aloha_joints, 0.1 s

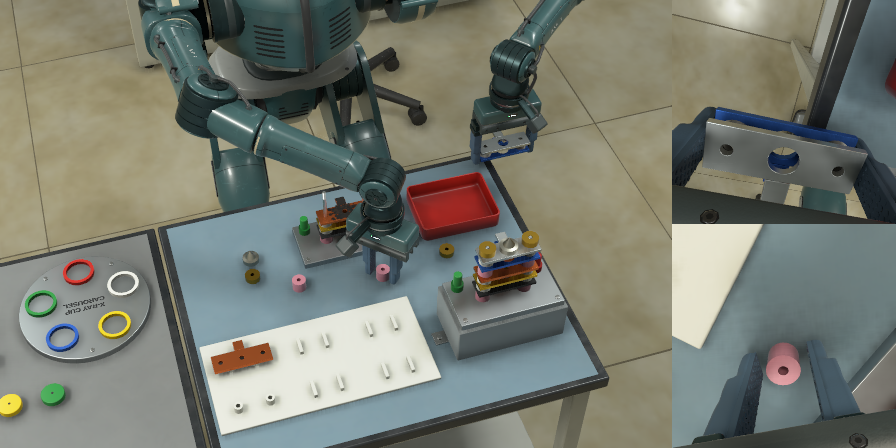R joints 100 0 -113 61 -70 75 -79, 536 20 16, 1 0 -100, -71 -71 0, 35. L joints 120 77 -125 130 92 -81 51, 333 310 25, 0 0 -100, 1 -100 0, 93. Torso joints 270. Base. Camera 1688 -330 1454, -66 16 -74, 27 96 -3
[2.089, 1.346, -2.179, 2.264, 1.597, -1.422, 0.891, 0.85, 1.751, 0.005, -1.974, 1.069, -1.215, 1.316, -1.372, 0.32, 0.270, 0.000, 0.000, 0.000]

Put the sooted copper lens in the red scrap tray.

[2.090, 1.348, -2.178, 2.266, 1.598, -1.424, 0.891, 0.76, 1.787, 0.013, -1.953, 1.077, -1.199, 1.350, -1.367, 0.32, 0.270, 0.000, 0.000, 0.000]
